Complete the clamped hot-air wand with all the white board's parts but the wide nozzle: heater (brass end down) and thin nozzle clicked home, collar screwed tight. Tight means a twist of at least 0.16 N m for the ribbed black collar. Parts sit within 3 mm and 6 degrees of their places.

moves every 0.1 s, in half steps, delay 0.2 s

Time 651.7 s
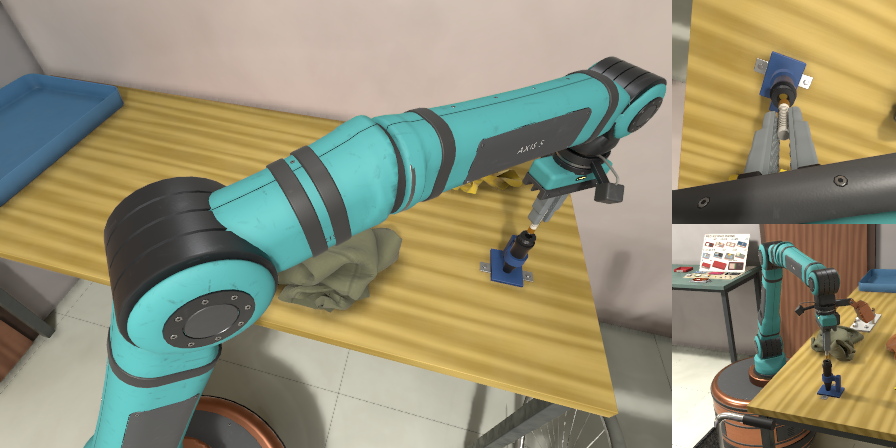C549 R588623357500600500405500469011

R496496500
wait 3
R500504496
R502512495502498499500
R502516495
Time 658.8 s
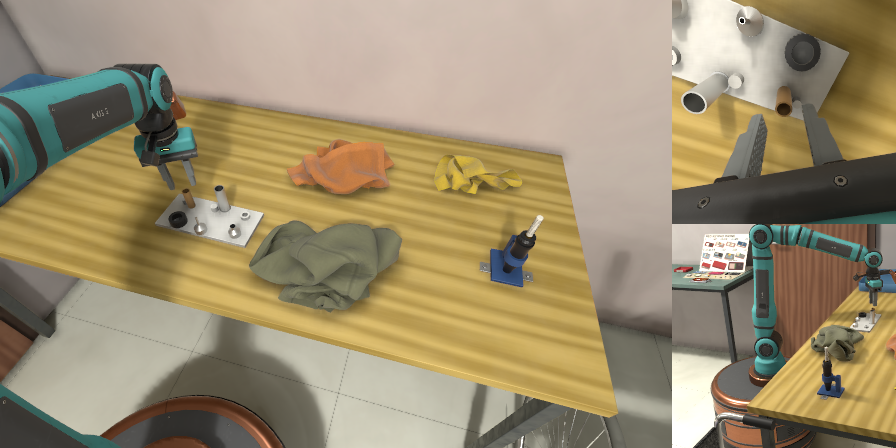C549 R410645400500600500405501468036

hold
R502498499
hold
R502498499
R502498499
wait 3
R498506496500502500500
R498518496
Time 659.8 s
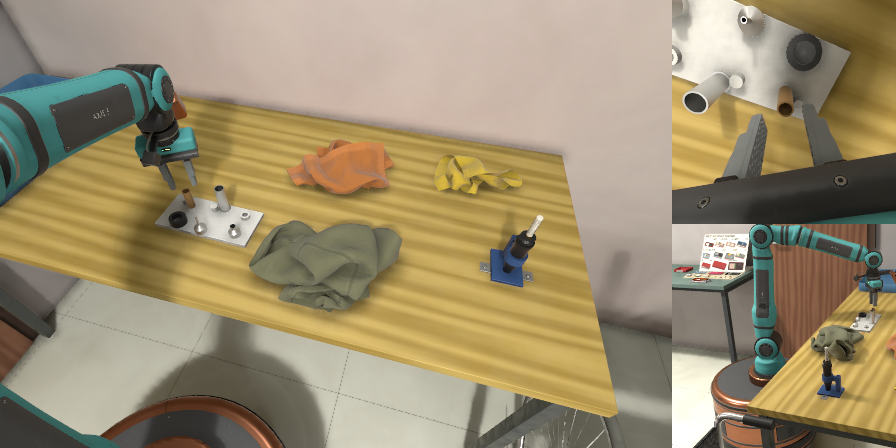C549 R410645400500600500405500468036

R498536496
R499548498
R499544498
R500532500
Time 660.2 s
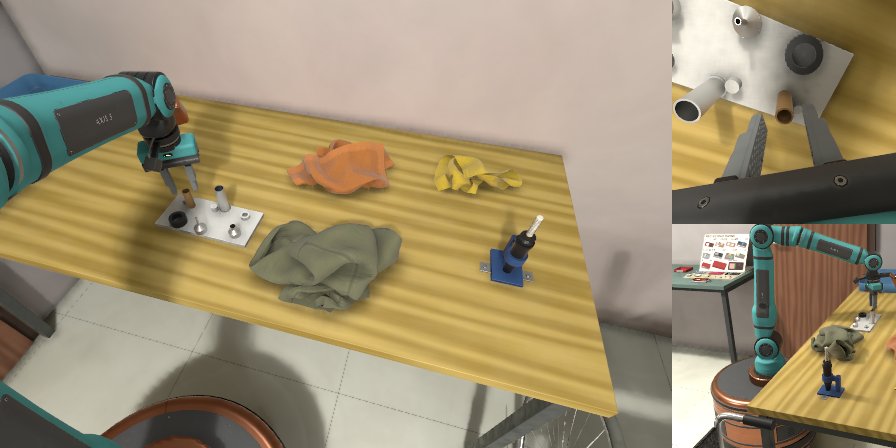C549 R410651400500600500405500469036

R499518498
R499510498
hold
hold
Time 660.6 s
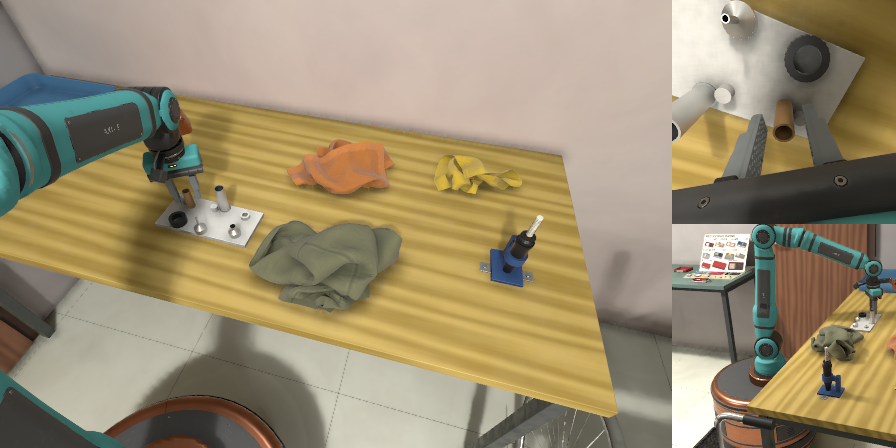C549 R410656400500600500405500469036

R502498499500500500479
hold
hold
hold
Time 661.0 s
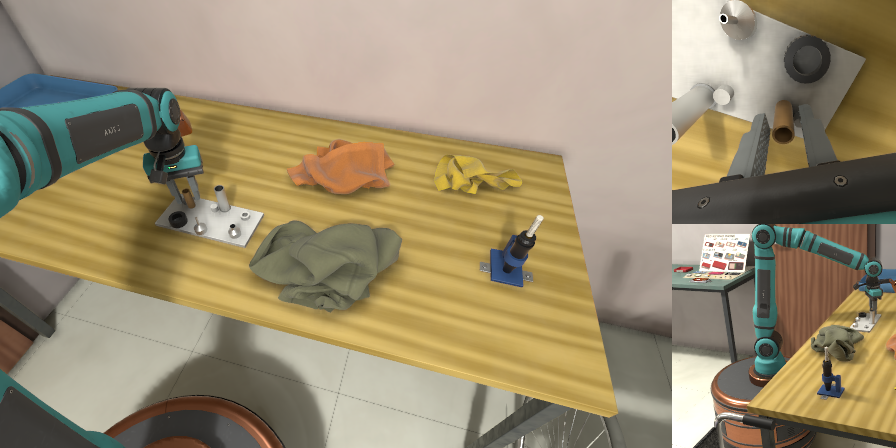C549 R410656400500600500405500469019

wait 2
R499480498
R501460497
R503430497
R511412495
R541406489
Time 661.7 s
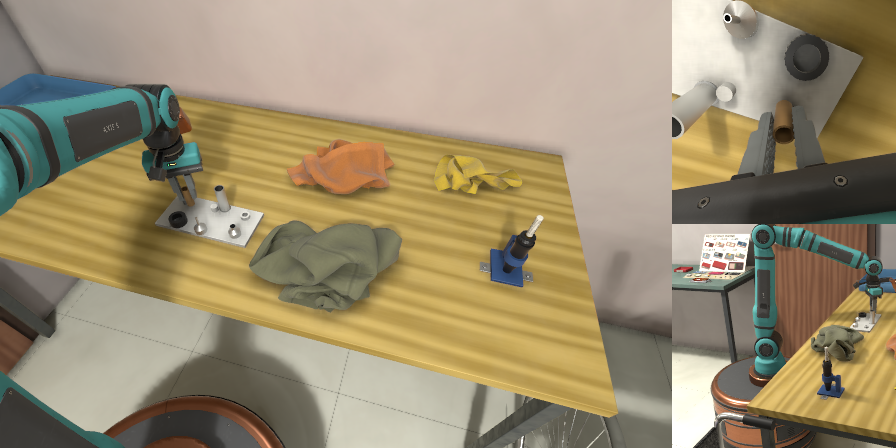C549 R410651400500600500405500469017

R575412481
R604428473
R614440471
R619450469
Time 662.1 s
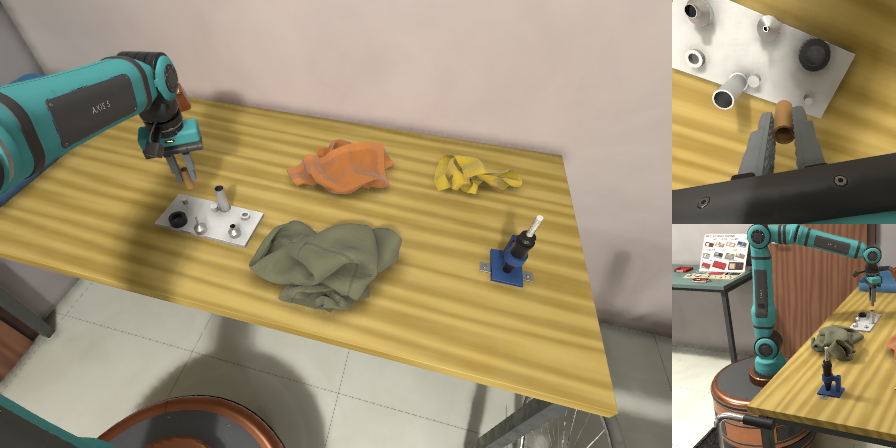C549 R419635398500600500405500469017

R621456468
R626462468
R626466468
R626468468
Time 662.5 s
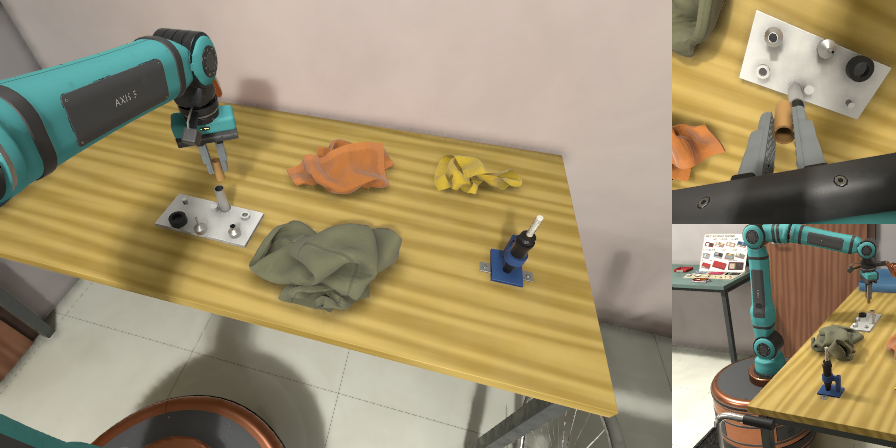C549 R441626392500600500405500469017

R626470468
R627472468
R627474468
R627474468
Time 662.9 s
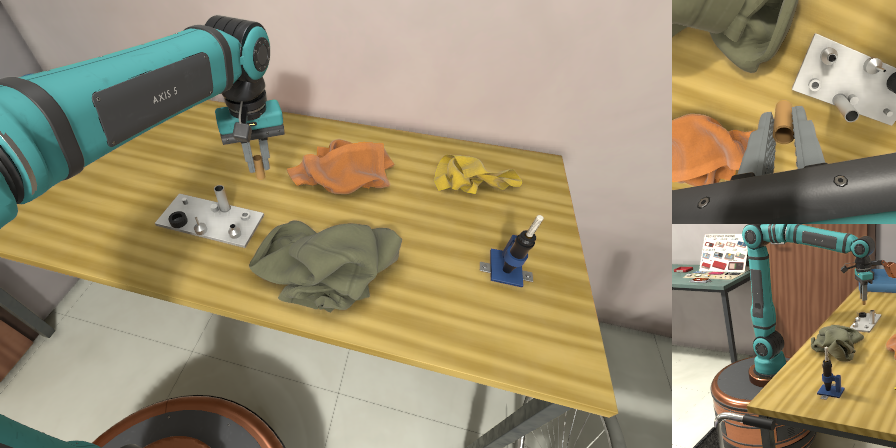C549 R461621387500600500405500469017

R627476468
R627478468
R627480468
R627480468
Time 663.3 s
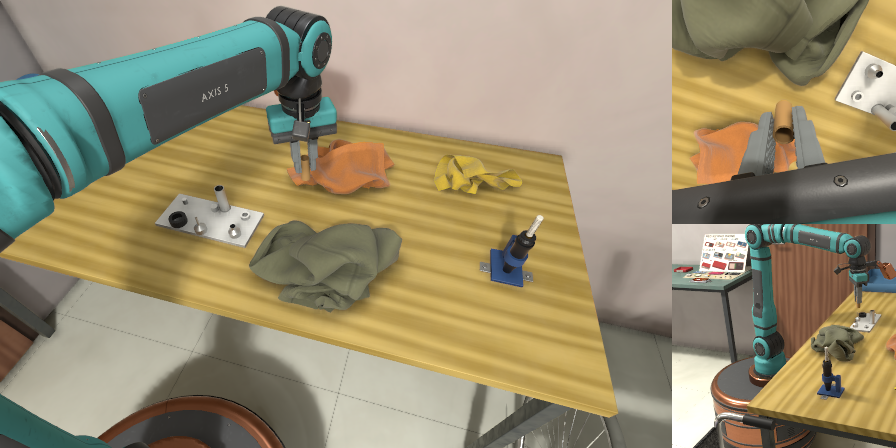C549 R488615381500600501405500469017

R629482467
R629482467
R629484467
R627484468
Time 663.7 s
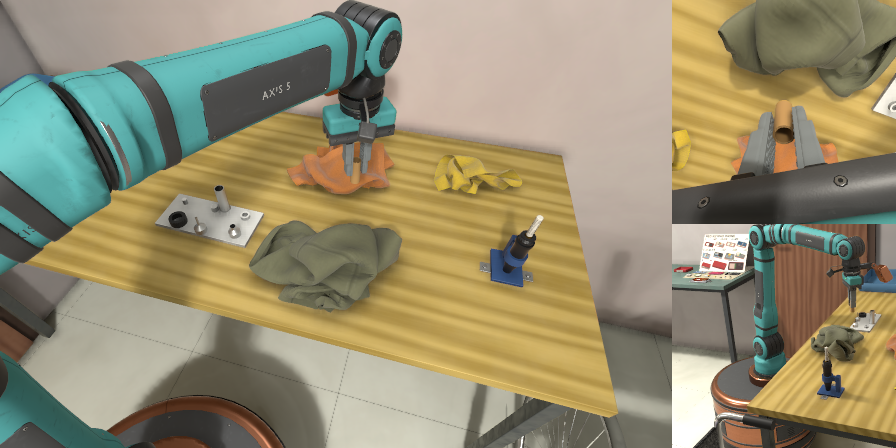C549 R512612375500600501405500469017

R627486468
R627488468
R627488468
R627490468
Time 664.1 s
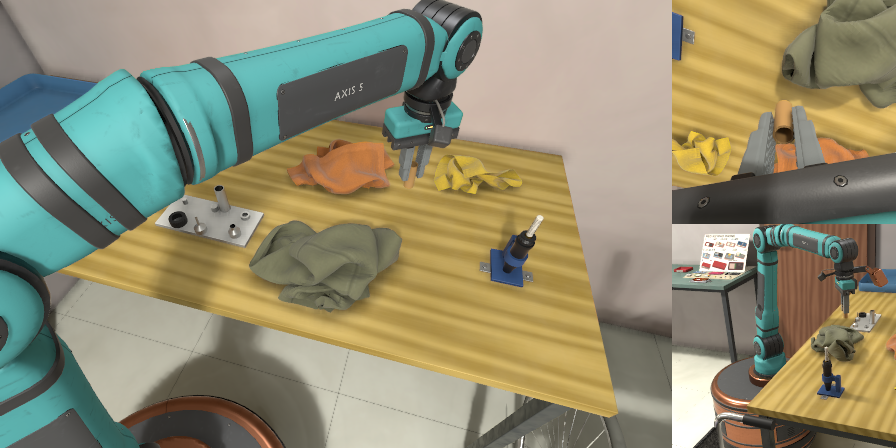C549 R536609369500600500405500469017

R627492468
R627494466
R625498467
R621504468
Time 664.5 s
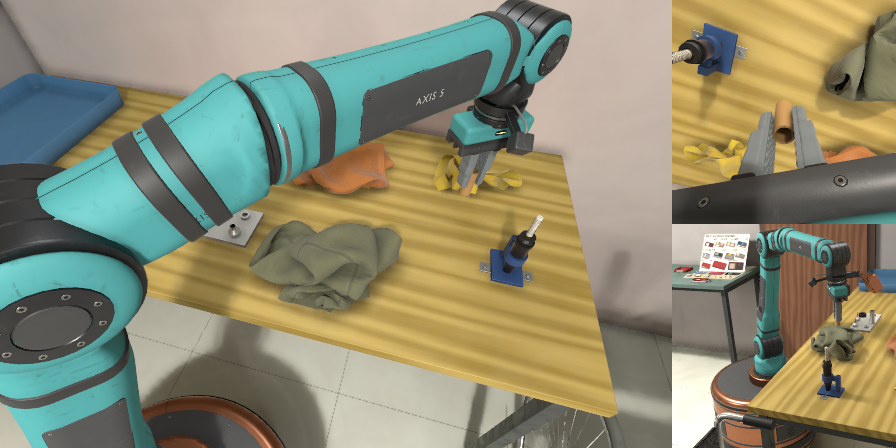C549 R558608364500600500405500469017

R614510471
R586516477
R554520484
R522512491
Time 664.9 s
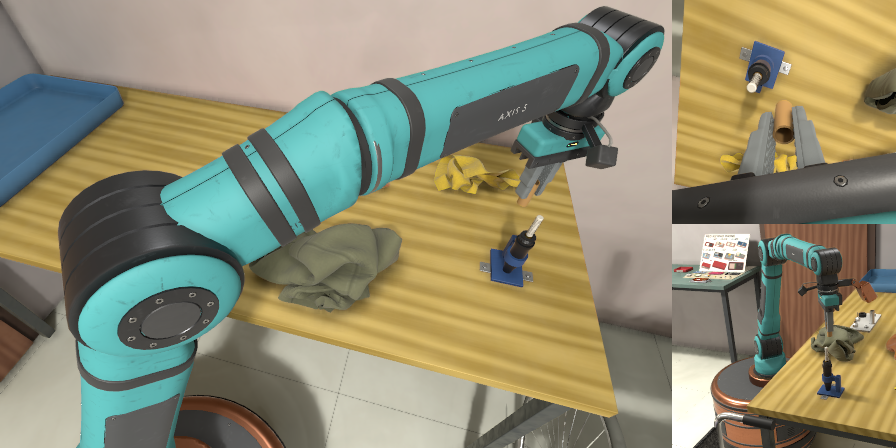C549 R581609359500600500405500469017

hold
hold
R497496499
hold
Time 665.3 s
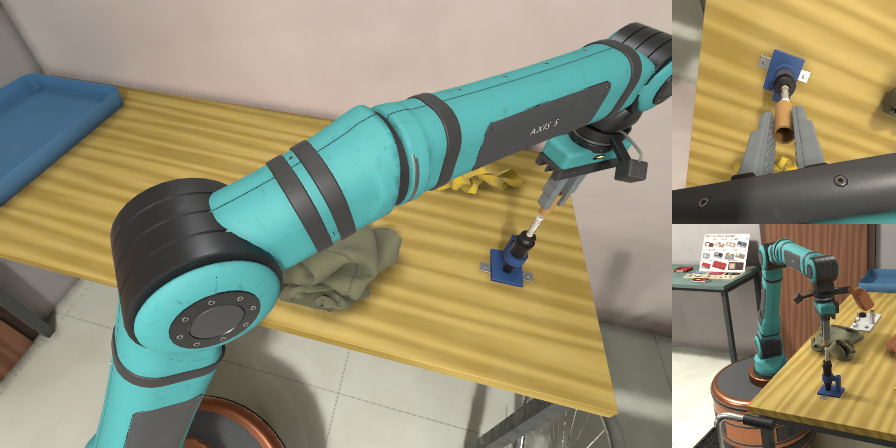C549 R588612357500600500405500469017

hold
hold
R495496498
hold
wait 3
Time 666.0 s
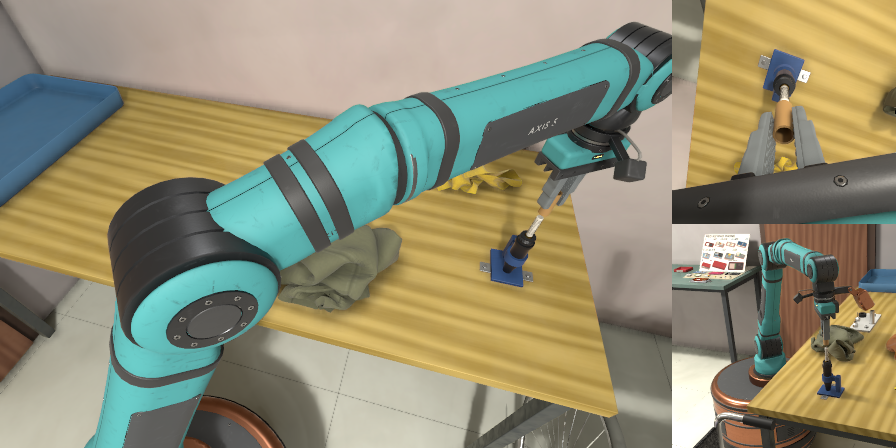C549 R588612357500600500405500469017

R497506499
R497514499
R497520499
R497518499
R497522499
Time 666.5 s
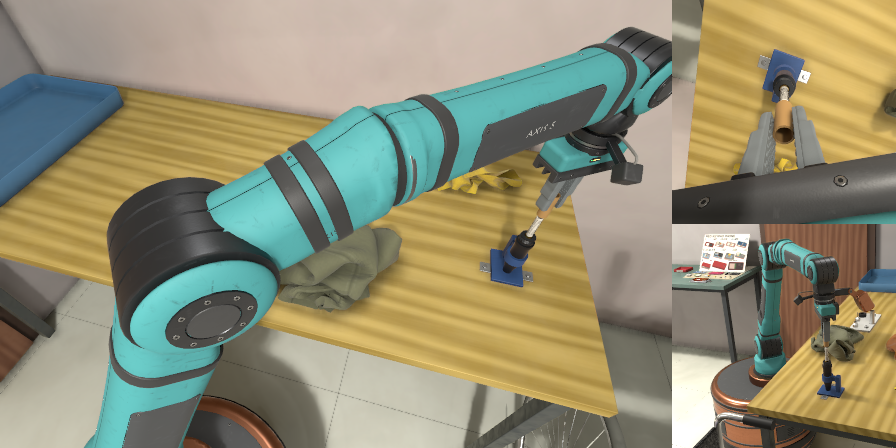C549 R588615357500600500405500469017

R499528498500500500500
R498538496
R498542496
R497538499
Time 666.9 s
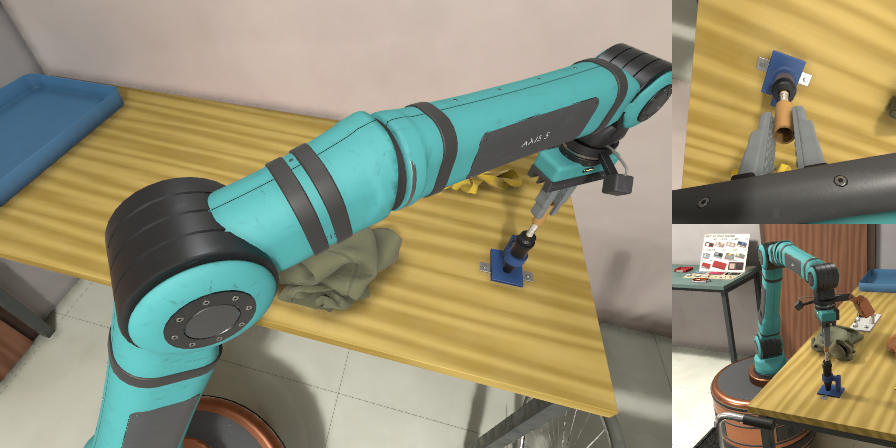C549 R588620357500600500405500469017

R497530499
R497520499
R497512497
R497504499
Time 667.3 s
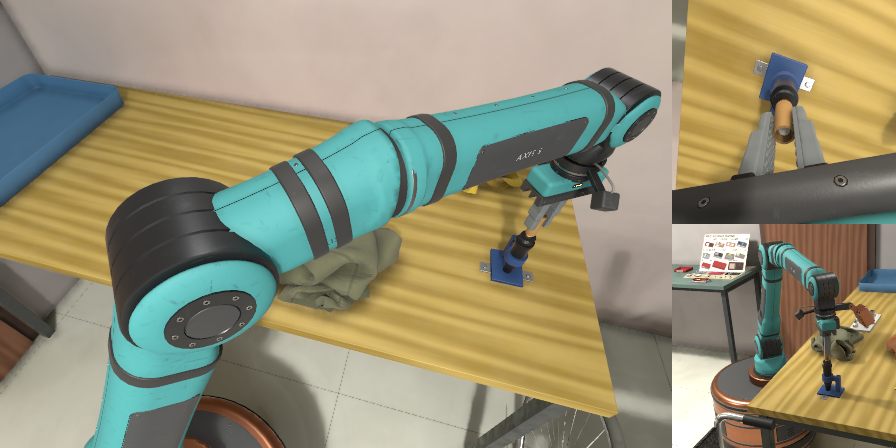C549 R588627357500600500405500469017

hold
R499498498
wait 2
R497498499500500500519
hold
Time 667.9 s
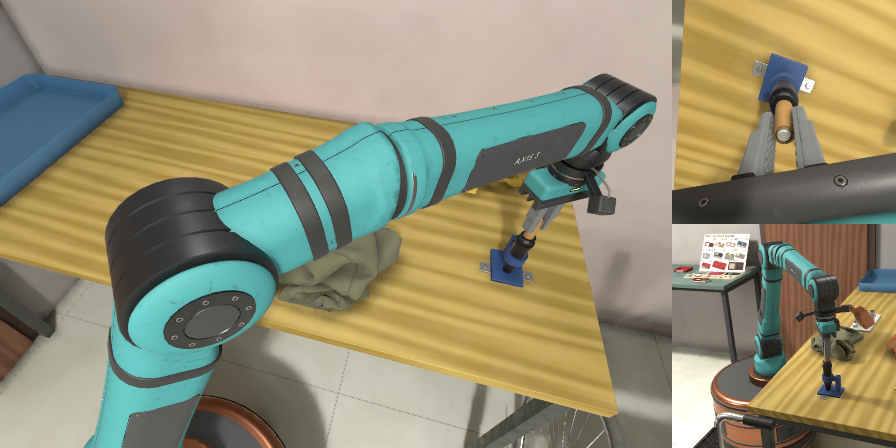C549 R588628357500600500405500469017

hold
hold
R499488498
R499472498
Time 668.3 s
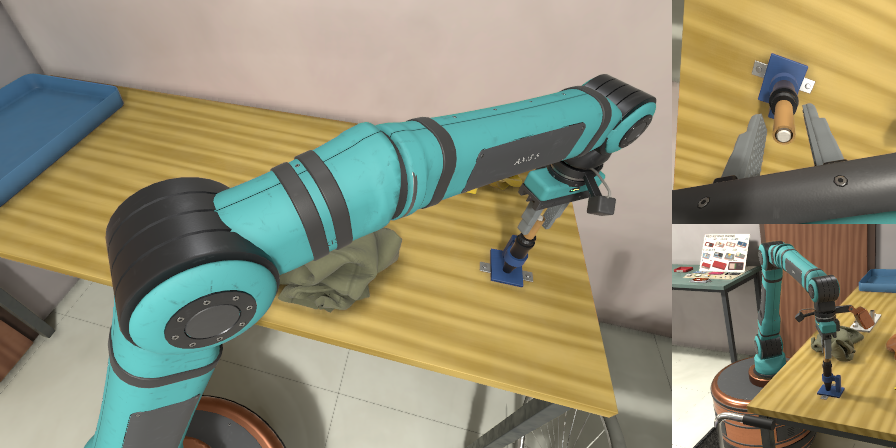C549 R588628357500600500405500469036

R497452499
R495436498
R479438502
R452458510
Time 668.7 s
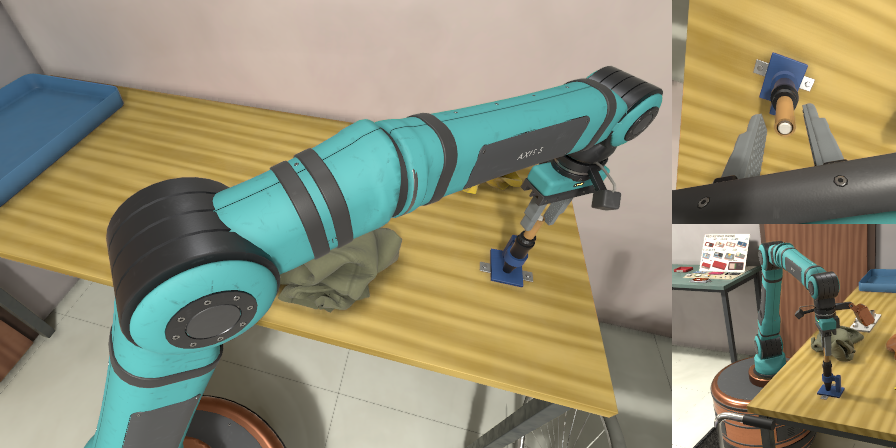C549 R588623357500600500405500469036

R417478520
R392492526
R380498529500500500505
R376502531
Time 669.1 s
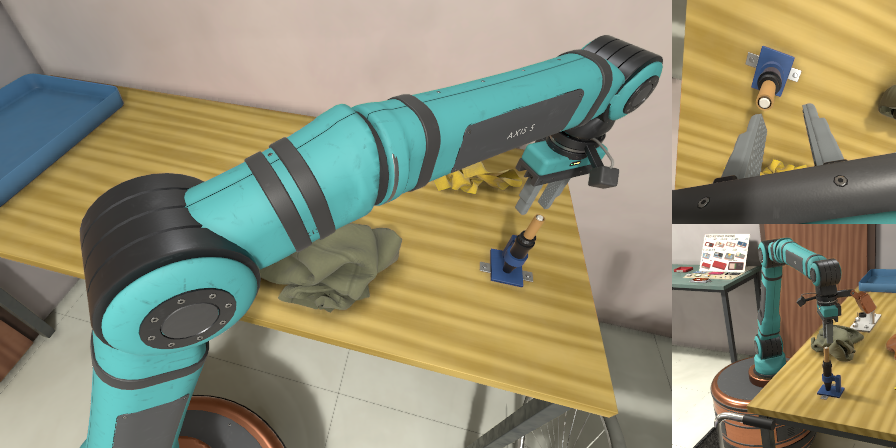C549 R581616359500600500405500469036

R375504529
R375506529
R376506531
R376508531
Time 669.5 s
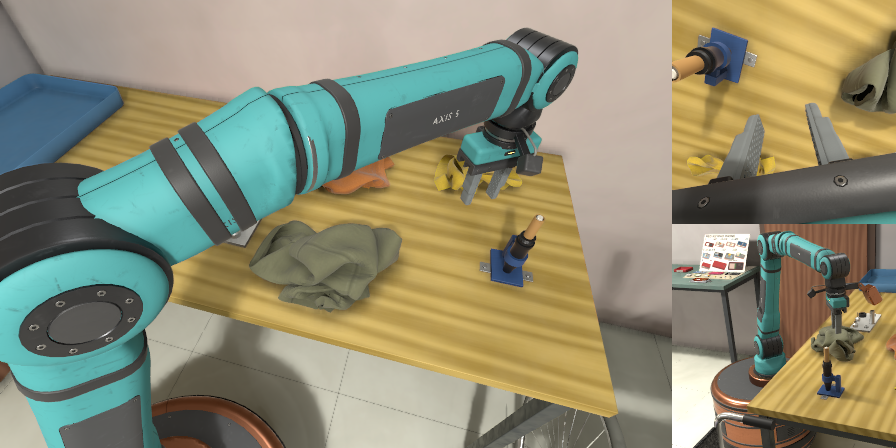C549 R558617365500600499405500469041

R376508531
R376508531
R376510531
R376510531
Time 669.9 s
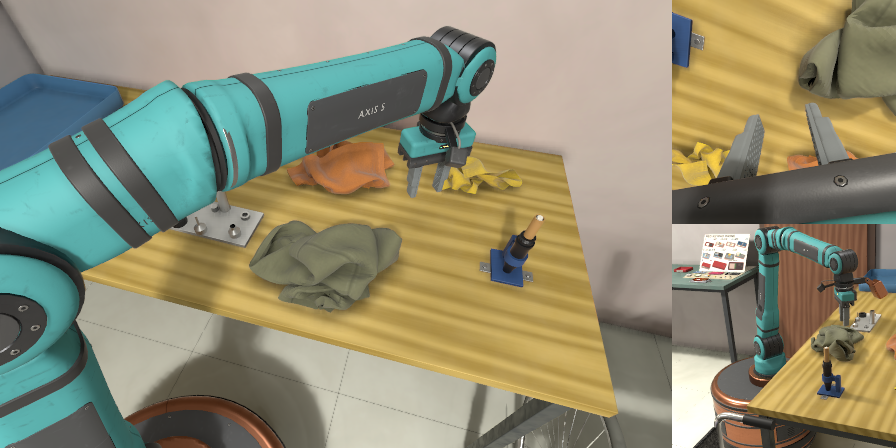C549 R535619371500600499405500469041

R376512531
R376512531
R376514531
R376512531
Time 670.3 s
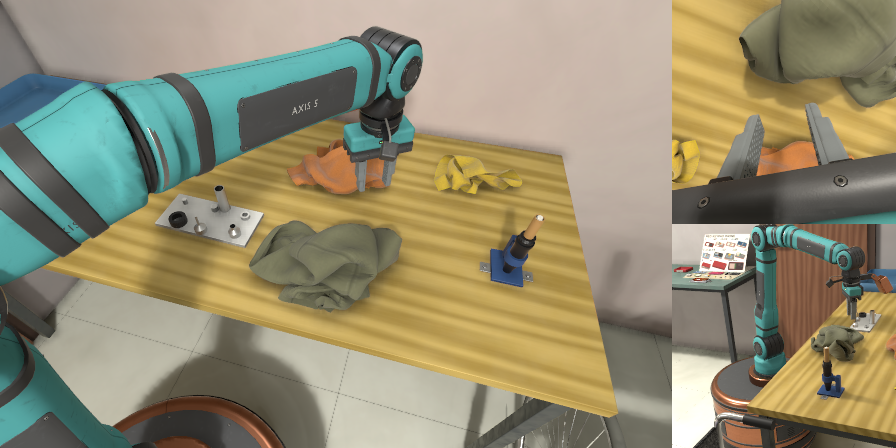C549 R509622378500600499405500469041

R376514531
R376514531
R376518531
R378518530
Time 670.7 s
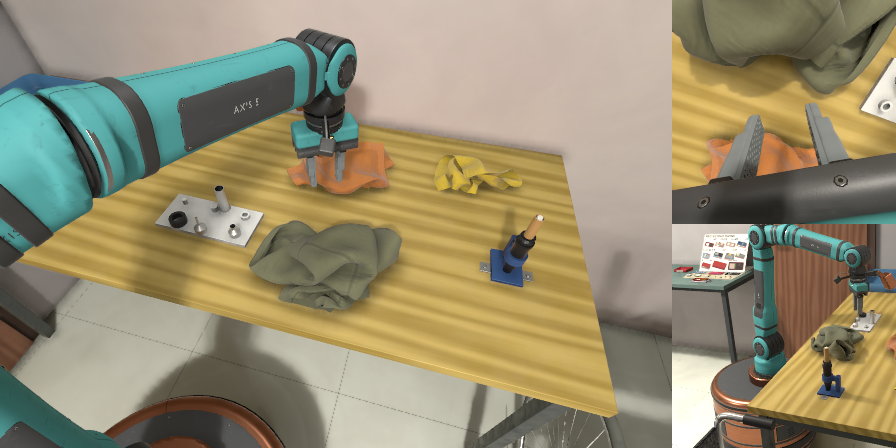C549 R489624383501600499405500469041

R378518530
R378520530
R378524530
R379526532
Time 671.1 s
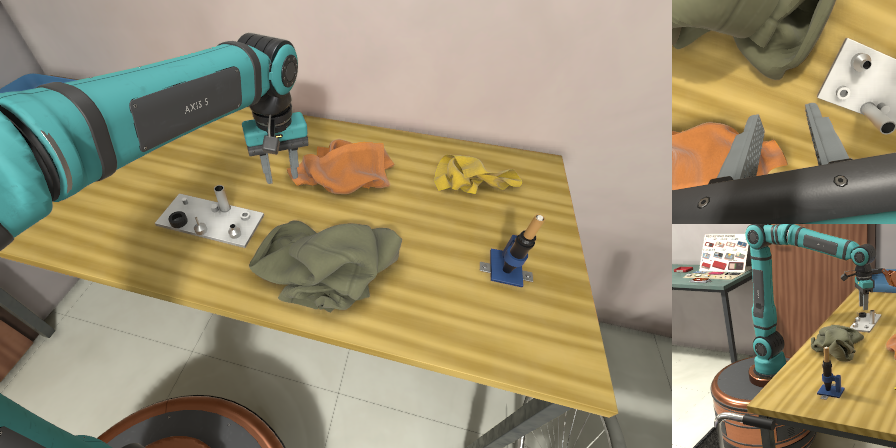C549 R466628389501600499405500469041

R383530530
R387534531
R406536525
R437536516
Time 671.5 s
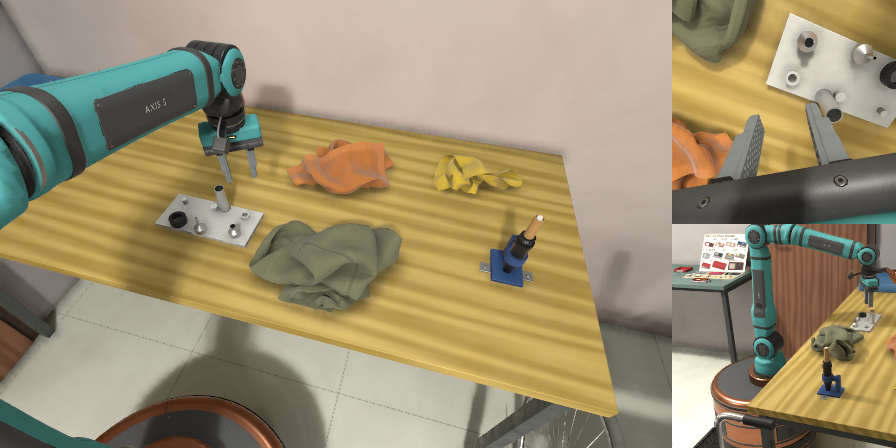C549 R444633395501600499405500469041

R468526507
R488512503
R496502500
hold
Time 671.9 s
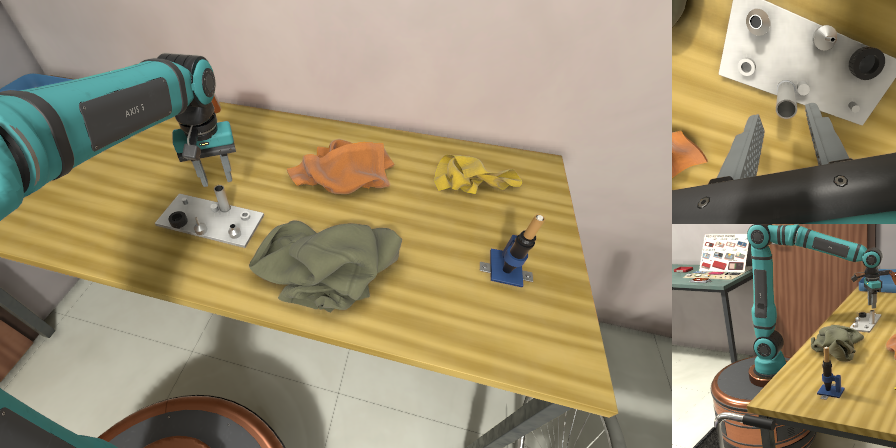C549 R430640398500600499405500469041

hold
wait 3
R504498498
hold
hold
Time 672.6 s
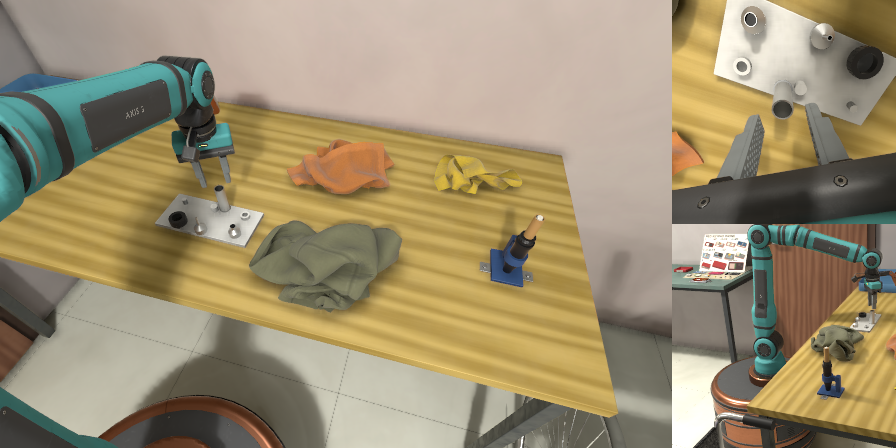C549 R430641398500600500405500469041

R499498498
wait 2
R499508498
R499518498
R499538498
R499548498
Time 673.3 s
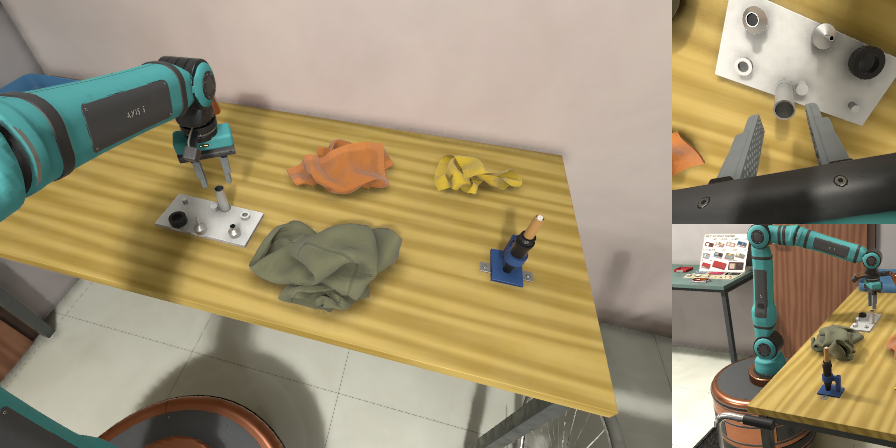C549 R430641398500600500405500469041

R499546498
R499534498
R500518500
R500508500
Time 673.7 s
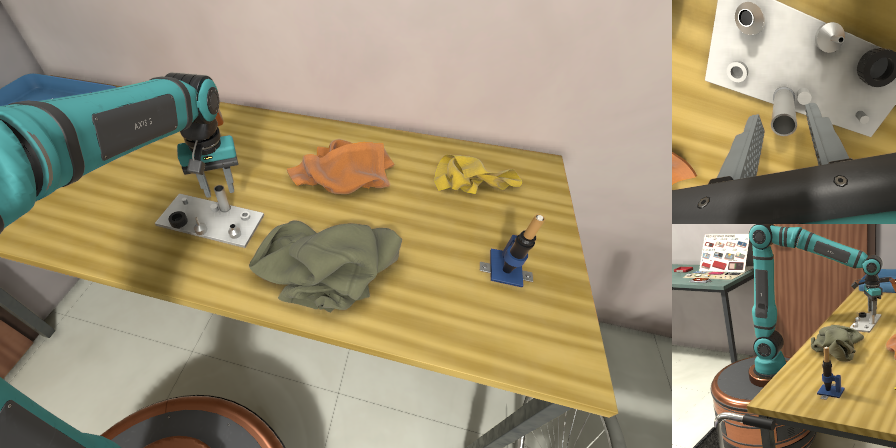C549 R430650398500600500405500469041

R499502498
hold
R499498498500500500476
hold
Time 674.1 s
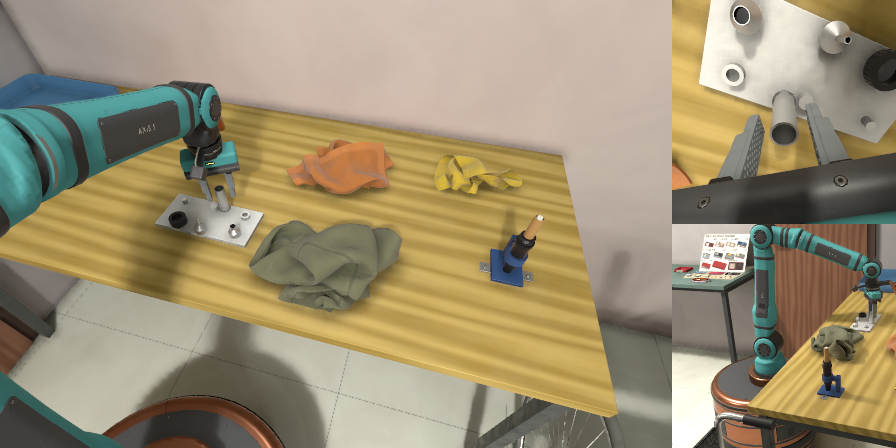C549 R430652398500600500405500469041

hold
hold
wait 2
R499484498
R501464497
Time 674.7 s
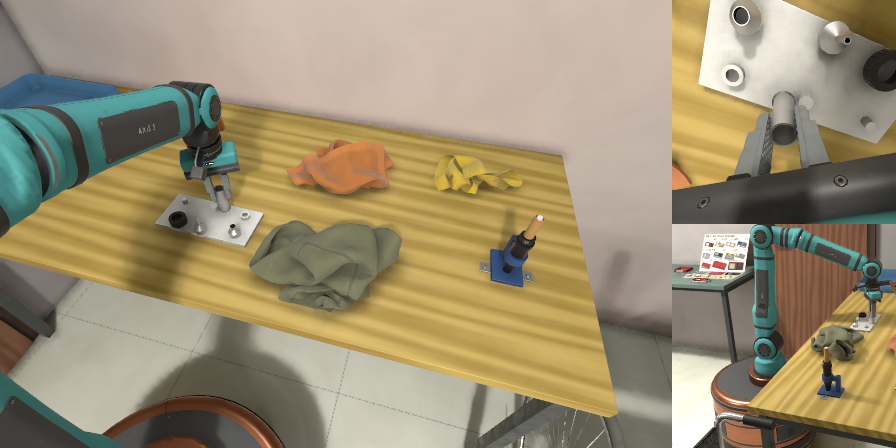C549 R430652398500600500405500469022

R503434497
R509412496
R535406490
R566412481
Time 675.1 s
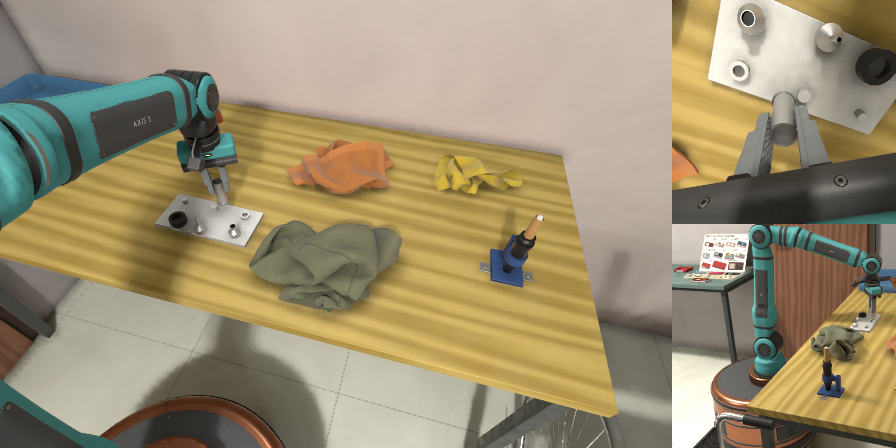C549 R431642398500600500405500469022

R593428474
R607440470
R613450469
R615456469
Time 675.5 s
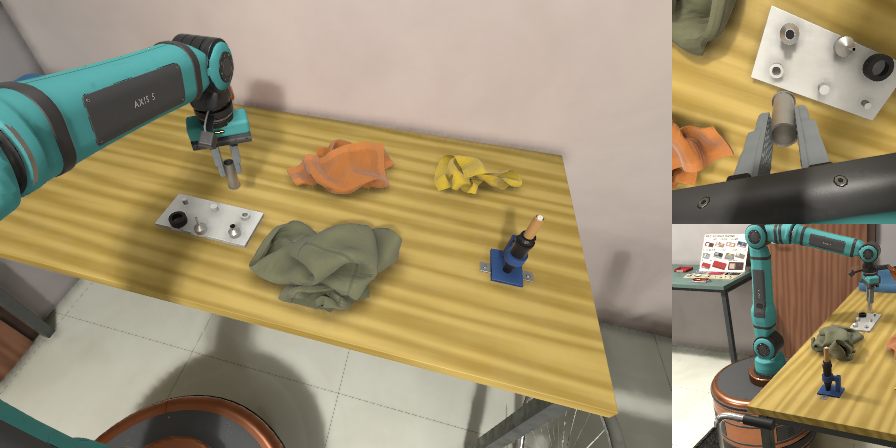C549 R443629395499600500405499469022

R617460468
R619464467
R620466466
R620468466
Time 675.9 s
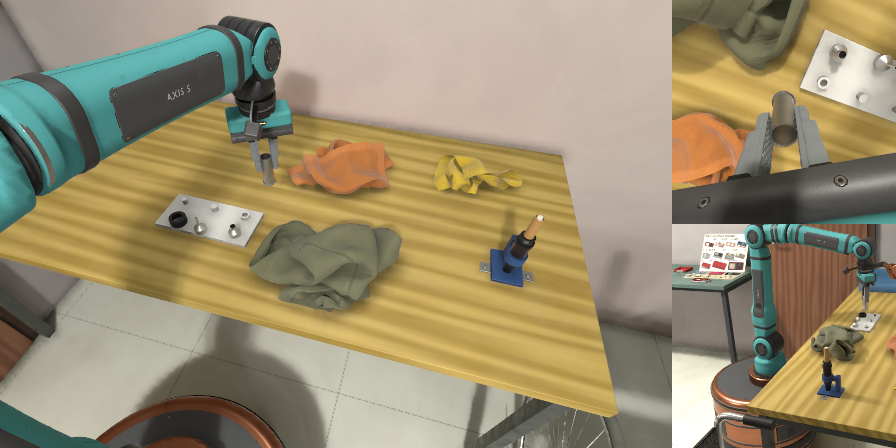C549 R468621389499600500405499469022

R620470466
R620472466
R620474466
R621476468
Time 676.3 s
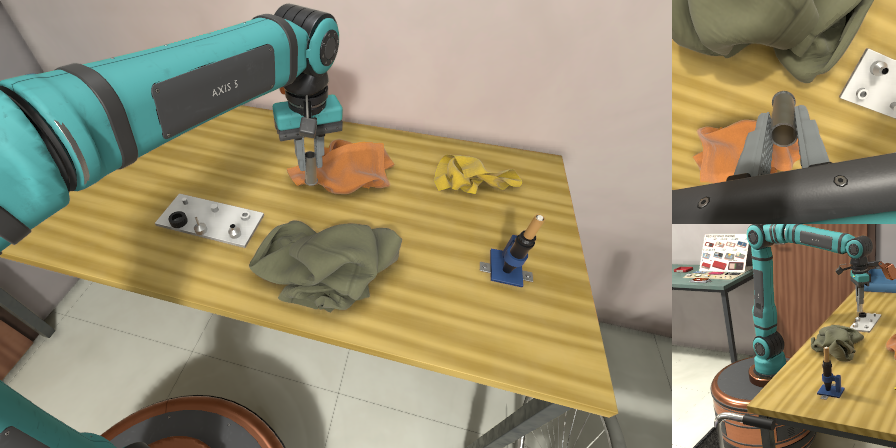C549 R487616383499600500405499469022

R621478468
R620478466
R620478466
R620480466
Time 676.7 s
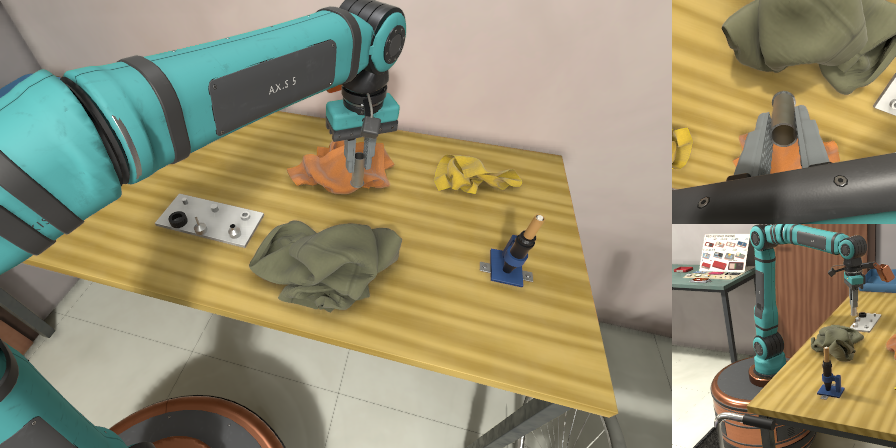C549 R510611377499600500405499469022

R622482465
R622482465
R620482466
R620486466
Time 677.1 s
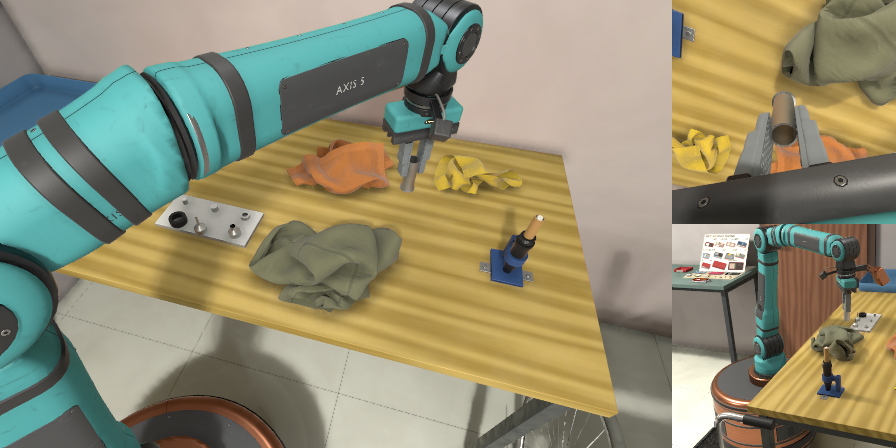C549 R536608371499600500405499469022

R620488466
R620488466
R620490466
R619494467
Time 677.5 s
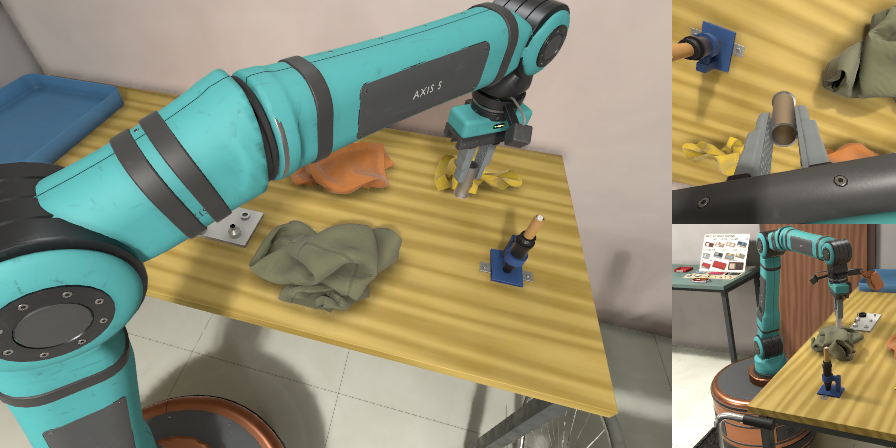C549 R556606365499600500405499469022

R617502468
R609506469
R580514475
R549516483
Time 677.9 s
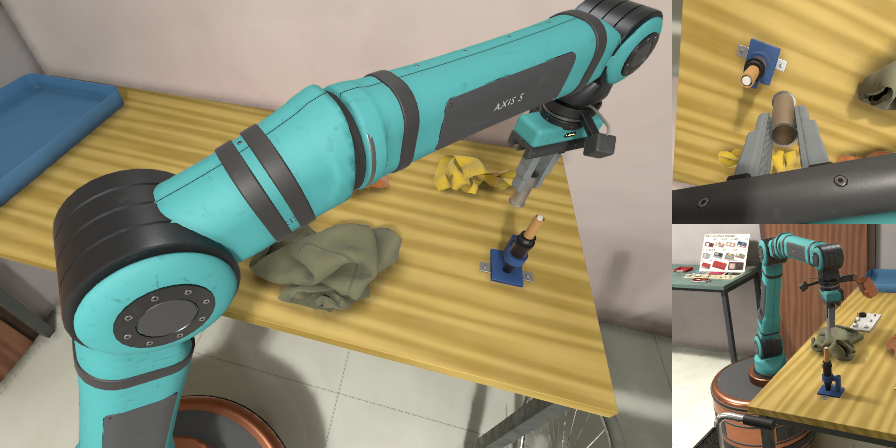C549 R579606359499600500405499469022

R520510491
hold
hold
hold
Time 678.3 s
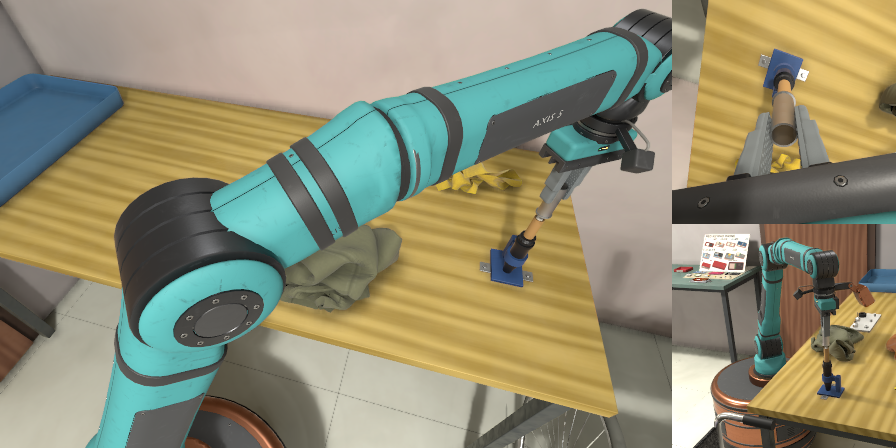C549 R588609357500600500405500469022

R497498499
hold
R496498500
R495496498
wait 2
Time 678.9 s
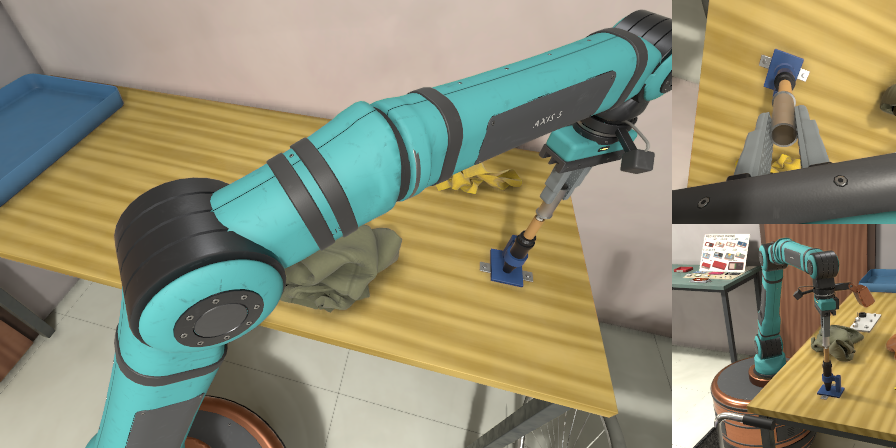C549 R588609357500600500405500469022

hold
R497506499
R497512499502500499500
R497516499
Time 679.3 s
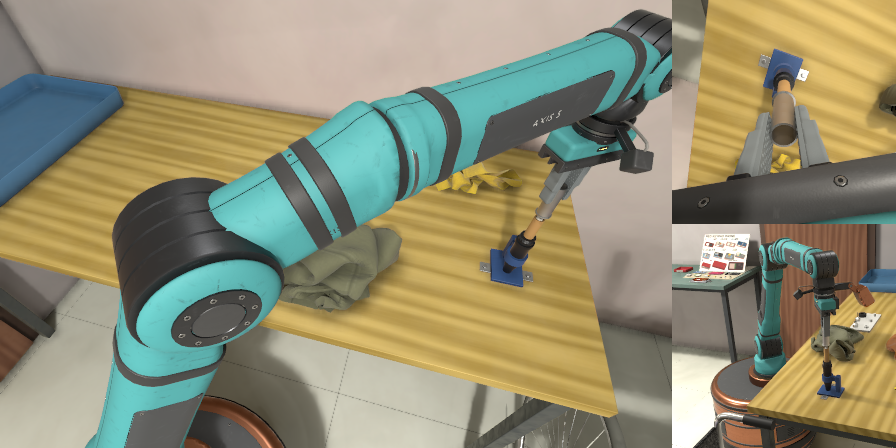C549 R588609357500600500405500469022

R497516497
R497522497
R499528498
R499538498
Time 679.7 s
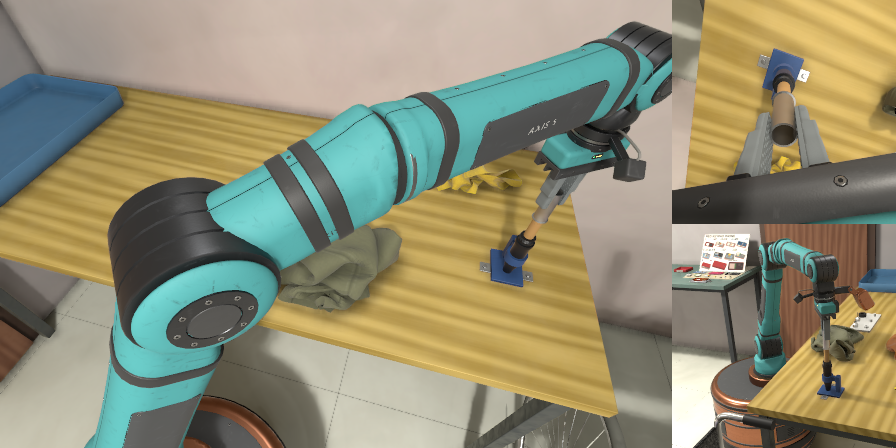C549 R588613357500600500405500469022

R499542498
R497538497
R497530497
R497520499
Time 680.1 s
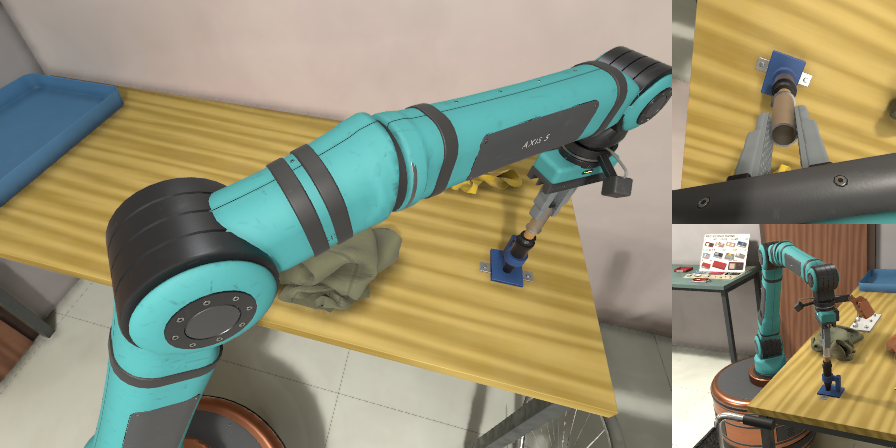C549 R588620357500600500405500469022

R497514499
hold
hold
hold
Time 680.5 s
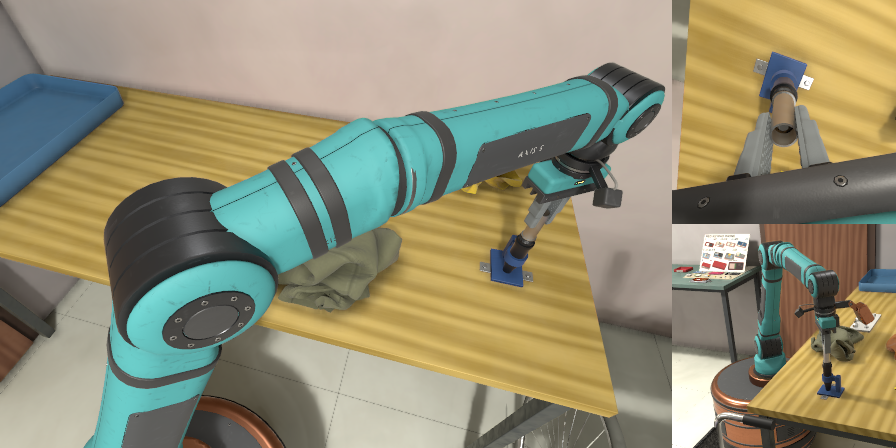C549 R588624357500600500405500469022

R499500498500500500519
hold
hold
hold
R497486499
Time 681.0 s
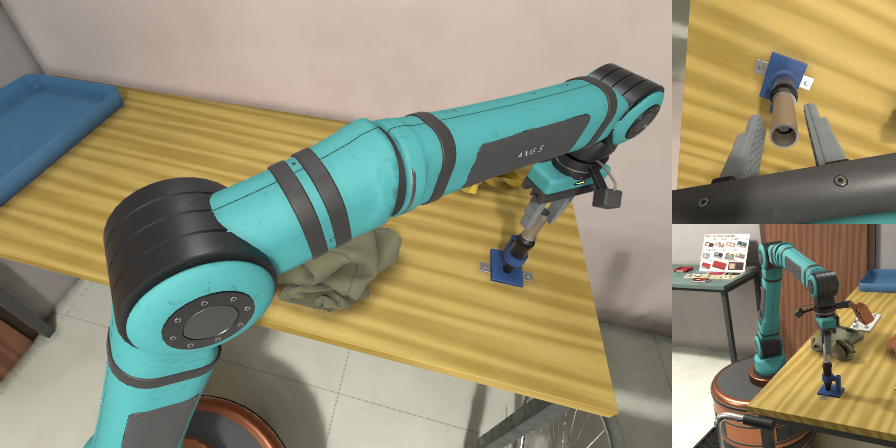C549 R588625357500600500405500469041

R497472499
R497454499
R495438498
R477440501
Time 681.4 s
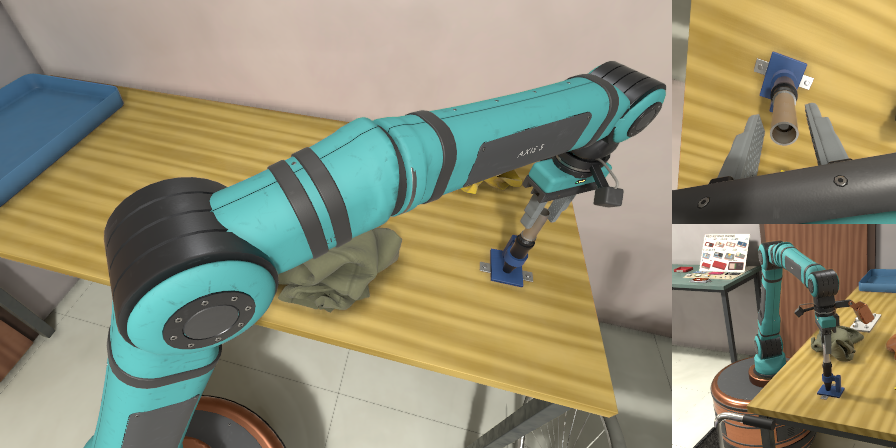C549 R588622357500600500405500469041

R449460507
R414484513
R390498516
R377504517500500500511
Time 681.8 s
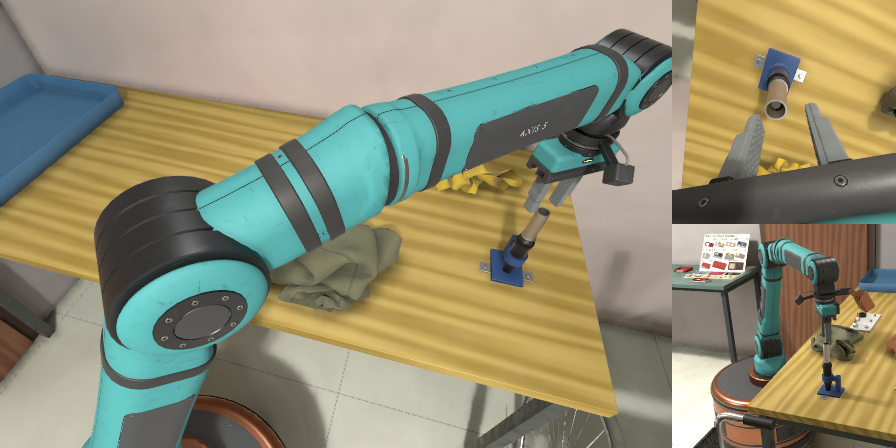C549 R582613358500600500405500469041

R373508519
R375510518
R375510518
R373512519
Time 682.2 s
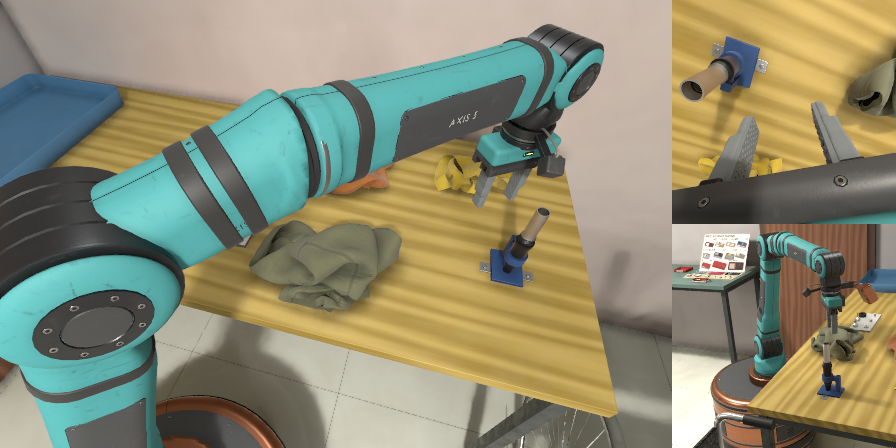C549 R563614361501600500405501469052

R373514519
R373514519
R375514518
R373514519
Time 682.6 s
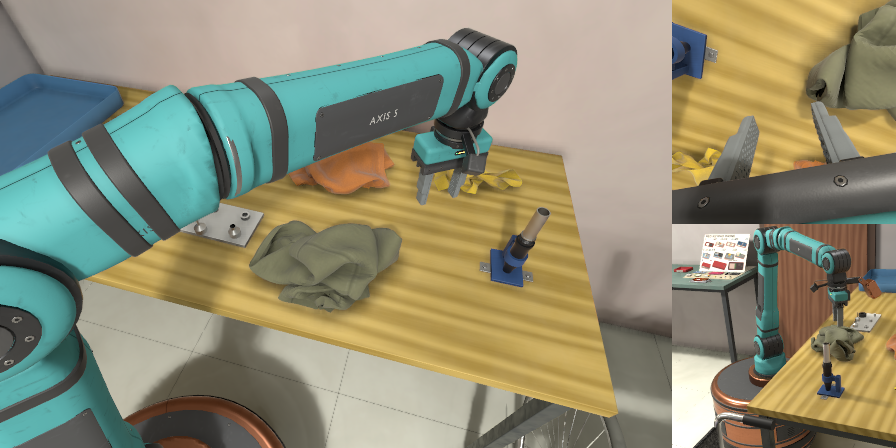C549 R537618365501600500405501469052

R375516518
R373518519
R375518518
R375518518
